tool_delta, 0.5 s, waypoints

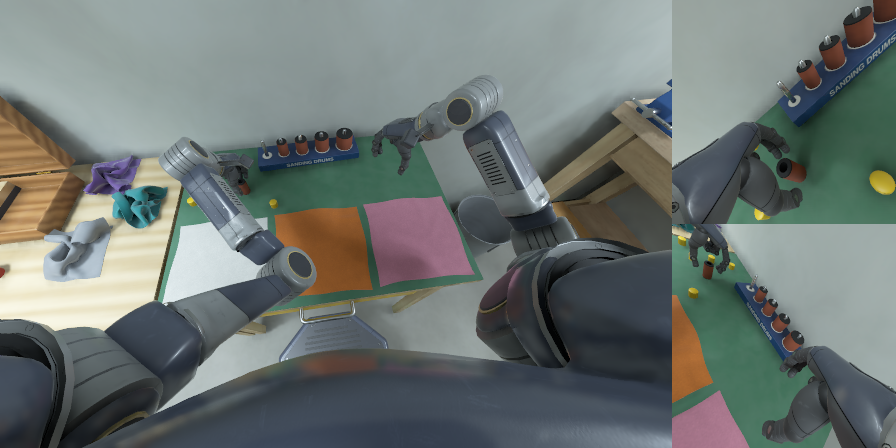R 140 431 431, 0 100 0, -61 0 79, 70, tips 15 4 125, 24 89 125, 6 89 125, -10 40 66, -22 39 59. L -287 531 437, 0 100 -1, 7 -1 -100, 50, tips 15 -14 124, 23 -79 125, 6 -79 126, -10 -40 66, -22 -40 59. Base. Head -8 61. Camera 1394, 0 87 49, 100 0 0

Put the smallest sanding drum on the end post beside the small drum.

R500500500500500500501t500500500i500500500r500500500l500500500 L500500500500500500485t499493500i500508500m500510500r500500499l500500499 B500500500
